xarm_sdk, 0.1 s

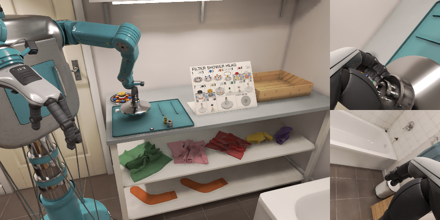R 524 -216 1229, 0 0 -100, 100 0 0, 96, tips 15 -12 123, 21 106 124, 4 106 125. L 168 512 911, 1 0 -100, 47 -88 0, 51, tips 15 -12 124, 24 -78 125, 6 -77 125. Base. Camera 898 -427 1465, -43 77 -47, 88 48 -3
right.set_servo_cartesian([524.2, -216.2, 1228.9, -180.0, -0.1, 90.0])
right.set_gripper_position(850)
right.move_thumb(15.0, -12.0, 123.1)
right.move_index(21.2, 105.6, 124.3)
right.move_middle(4.0, 106.3, 125.3)
left.set_servo_cartesian([167.7, 511.8, 910.9, 179.8, -0.5, 27.8])
left.set_gripper_position(448)
left.move_thumb(14.9, -12.1, 124.4)
left.move_index(23.6, -78.1, 125.4)
left.move_middle(5.5, -77.2, 125.0)
base.move(0.0, 0.0, 0.0)

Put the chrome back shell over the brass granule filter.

right.set_servo_cartesian([524.1, -216.0, 1228.9, -179.9, -0.1, 90.0])
left.set_servo_cartesian([121.9, 542.2, 925.9, 180.1, 0.0, 42.8])
left.set_gripper_position(316)
left.move_thumb(17.1, -43.1, 118.3)
left.move_index(22.1, -62.7, 122.6)
left.move_middle(5.5, -62.0, 120.9)
base.move(0.0, -0.1, 0.0)
